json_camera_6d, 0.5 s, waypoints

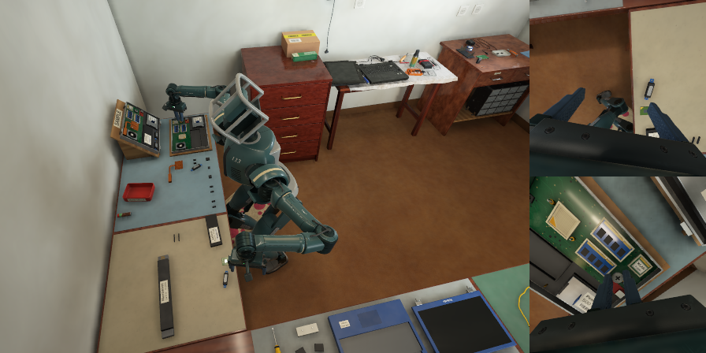R -539 -365 1892, 1 67 74, -94 -25 24, 19. L -63 356 1136, 1 66 75, -99 -8 8, 110. Base. Camera 1228, 0 -66 -75
{"right": {"position": [-0.539, -0.365, 1.892], "rotation": [-0.342, 0.698, -0.629, -0.940, -0.248, 0.236], "gripper": 0.019}, "left": {"position": [-0.063, 0.356, 1.136], "rotation": [-0.110, 0.750, -0.652, -0.994, -0.076, 0.079], "gripper": 0.110}, "base": [0.000, 0.000, 0.000]}

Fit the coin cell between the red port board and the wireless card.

{"right": {"position": [-0.542, -0.375, 1.918], "rotation": [-0.306, 0.712, -0.633, -0.952, -0.229, 0.203], "gripper": 0.017}, "left": {"position": [-0.063, 0.356, 1.136], "rotation": [-0.110, 0.750, -0.652, -0.994, -0.077, 0.079], "gripper": 0.110}, "base": [0.000, 0.000, 0.000]}
